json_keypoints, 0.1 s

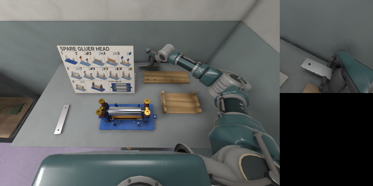R 674 -69 38, -2 33 -95, 100 4 0, 18, tips 18 24 107, 17 68 108, 6 45 63, -10 43 56, -22 42 51. Base. Head 0 60. Camera 122 -3 553, 50 0 -86, 0 -100 0
{"arm": {"points": [676.3, -108.0, 151.1, 655.6, -69.8, 37.7, 693.3, -68.1, 37.6], "thumb": [18.0, 23.7, 106.9], "index": [17.0, 68.2, 108.1], "middle": [6.0, 44.7, 63.0], "ring": [-10.1, 43.4, 55.8], "little": [-21.8, 41.6, 51.1]}, "base": [0.0, 0.0, 0.000], "head": [-0.001, 1.040]}

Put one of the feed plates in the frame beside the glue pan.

{"arm": {"points": [681.1, -107.8, 191.4, 663.8, -70.7, 78.0, 686.1, -67.3, 77.9], "thumb": [18.0, 35.2, 102.4], "index": [19.3, 53.2, 101.2], "middle": [6.0, 44.7, 62.9], "ring": [-10.3, 43.7, 55.5], "little": [-21.4, 41.5, 51.1]}, "base": [0.1, 0.0, 0.000]}
